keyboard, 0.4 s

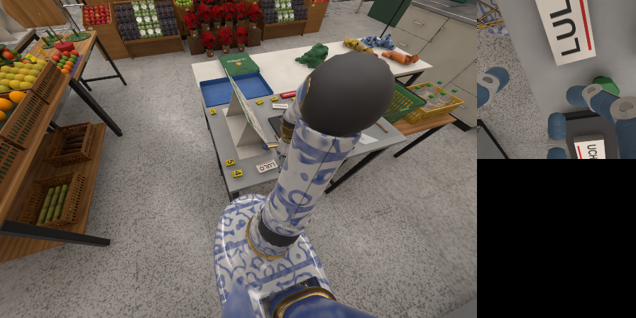R 207 605 388, 11 99 -3, 43 -2 90, 47, tips 0 -56 147, 16 10 147, -16 10 147. Base. Camera 669, 0 84 55, 100 0 0

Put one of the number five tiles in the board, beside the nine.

> a49 f2 s11 q37 j1
